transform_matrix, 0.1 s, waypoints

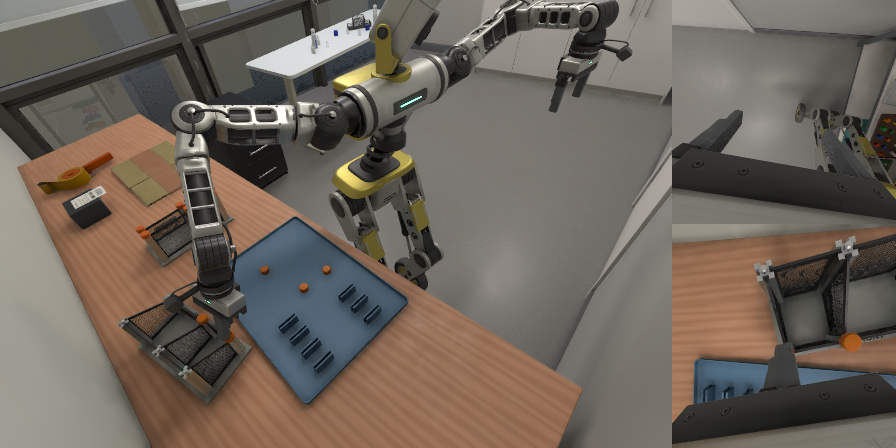R 217 -661 925, 14 -32 -94, -93 -38 -1, 0. L 299 433 1068, 0 0 -100, 0 -100 0, 110. Base. Camera 676 -583 1551, -63 34 -70, 58 80 -13
right matrix: 0.352 -0.926 0.140 0.217 -0.867 -0.379 -0.323 -0.661 0.352 -0.007 -0.936 0.925; gripper: 0.000
left matrix: 1.000 0.002 0.002 0.299 0.002 -1.000 -0.003 0.433 0.002 0.003 -1.000 1.068; gripper: 0.110
base: 0.000 0.000 0.000

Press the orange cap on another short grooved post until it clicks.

right matrix: 0.348 -0.930 0.122 0.217 -0.874 -0.368 -0.318 -0.661 0.340 0.004 -0.940 0.916
left matrix: 1.000 0.002 0.001 0.299 0.002 -1.000 0.001 0.431 0.001 -0.001 -1.000 1.069
